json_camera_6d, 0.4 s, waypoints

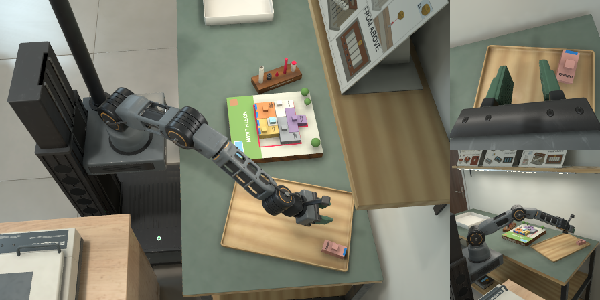R 312 195 1470, 84 25 48, 3 86 -51, 42. Base. Camera 1485, -2 -51 -86
{"arm": {"position": [0.312, 0.195, 1.470], "rotation": [0.546, -0.438, -0.715, 0.030, 0.862, -0.505], "gripper": 0.042}, "base": [0.000, 0.000, 0.000]}

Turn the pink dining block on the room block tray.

{"arm": {"position": [0.345, 0.266, 1.448], "rotation": [0.429, -0.346, -0.834, -0.291, 0.821, -0.491], "gripper": 0.042}, "base": [0.000, 0.000, 0.000]}
